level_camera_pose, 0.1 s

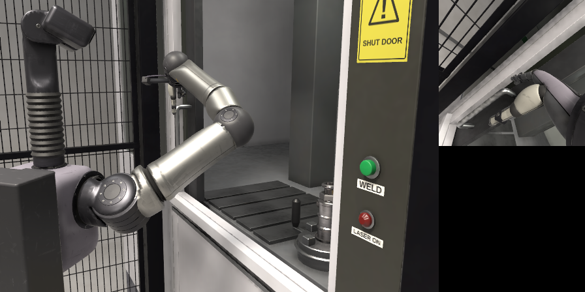R -136 98 1222, -5 90 44, 0 -44 90, 81, tips 13 -10 103, 20 88 105, 5 89 106, -9 34 55. Camera 1417, 0 19 98, 100 0 0
R466524556495590544500456590081t500500500i500500500m500500500r500500500

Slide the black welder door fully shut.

R466527558i500501500r500500499
